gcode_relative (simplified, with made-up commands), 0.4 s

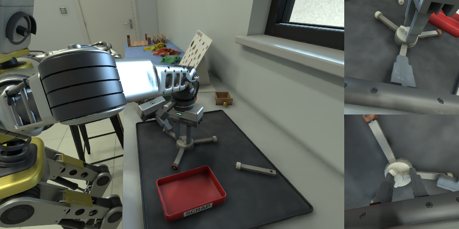R 434 -324 39, 0 -1 -100, -47 88 0, 31. L 425 -241 33, 18 -84 -52, -98 -21 0, 0. Base. Camera 179 -692 414, 43 73 -53, 85 -53 -4

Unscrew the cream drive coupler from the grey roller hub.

T1 G91 G1 X-2.2 Y-3.6 Z0.3 A0.1 B-0.2 C48.4 S21.5
